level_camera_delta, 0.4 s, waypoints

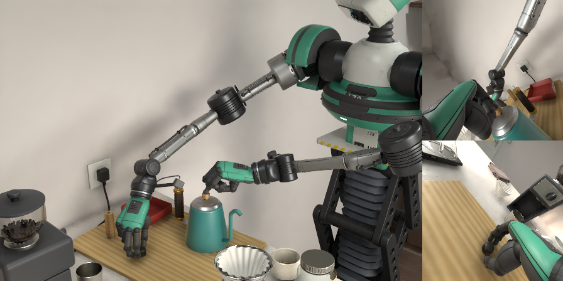R -205 782 1192, -1 100 0, -32 0 -95, 32, tips 15 24 124, 24 70 125, 6 70 125, -10 41 60, -22 40 55. L -16 639 1251, -65 76 4, 76 65 -5, 0, tips 21 -44 80, 17 -51 125, 6 -44 75, -10 -40 66, -22 -39 60. Base. Camera 811, 0 37 93, 100 1 0

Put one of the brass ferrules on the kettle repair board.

R499501500500500500503t500498500i500502500m501502500r500500506l500499505 L499507499500500499500t500499500i500503499m500500501r500500501l500500500 B500500500
